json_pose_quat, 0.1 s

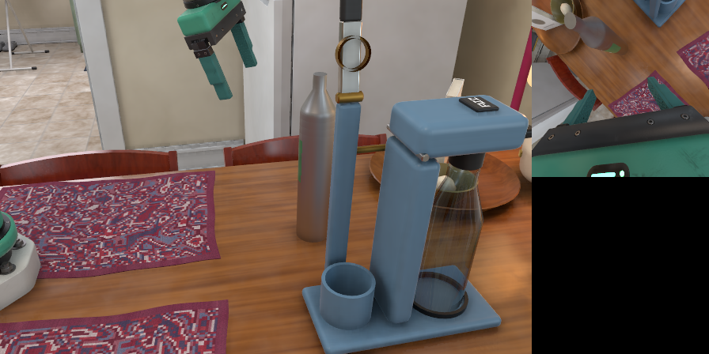R 282 341 1064, 22 26 -94, 20 -95 -22, 92. Camera 719 -241 1288, -48 73 -49, 84 55 -1
{"arm": {"position": [0.282, 0.341, 1.064], "rotation": [0.122, -0.981, -0.089, -0.121], "gripper": 0.092}}

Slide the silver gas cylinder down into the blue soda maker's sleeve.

{"arm": {"position": [0.294, 0.348, 1.064], "rotation": [0.175, -0.956, -0.134, -0.196], "gripper": 0.089}}
